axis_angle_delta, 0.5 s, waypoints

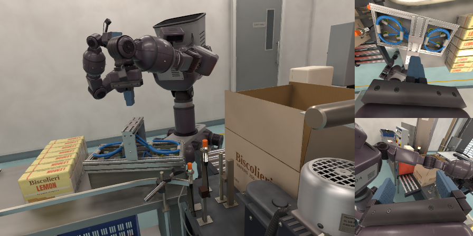R 494 -80 532, -29 96 -8, 89 29 36, 94. L 865 247 297, -1 1 -100, 45 -89 -1, 0. Camera 1385 734 433, -82 -49 -29, -49 87 -8

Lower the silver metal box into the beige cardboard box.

right position: 0.1 0.0 -0.1
left position: 0.1 0.1 -2.4; rotation: 0.00 0.04 -1.00 0.5; gripper: 5.0
